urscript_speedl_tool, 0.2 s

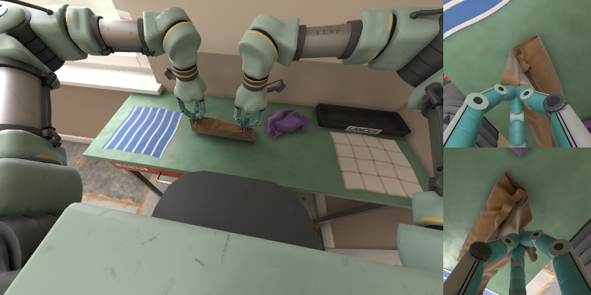R 83 368 350, 1 100 7, -16 7 -98, 0, tips 0 -5 148, 9 6 147, -5 4 147. L -89 367 387, 1 100 7, 16 -7 99, 0, tips 0 5 147, 6 -5 146, -4 -3 145. Base. Head 10 56. Camera 1243, 0 83 56, 100 0 0

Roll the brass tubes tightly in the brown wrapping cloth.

speedl(in_tool([0.000, -0.011, -0.021, 0.00, 0.00, 0.00]), a=5) # right
rq_move(170) # right
set_thumb([0.000, 0.000, 0.000]) # right
set_index([0.000, 0.000, 0.000]) # right
set_middle([0.000, 0.000, 0.000]) # right
speedl(in_tool([0.000, 0.007, -0.017, 0.00, 0.00, 0.00]), a=5) # left
rq_move(175) # left
set_thumb([0.000, 0.000, 0.000]) # left
set_index([0.000, 0.000, 0.000]) # left
set_middle([0.000, 0.000, 0.000]) # left
set_base([0.000, 0.000, 0.00])
set_head([0.00, 0.00])
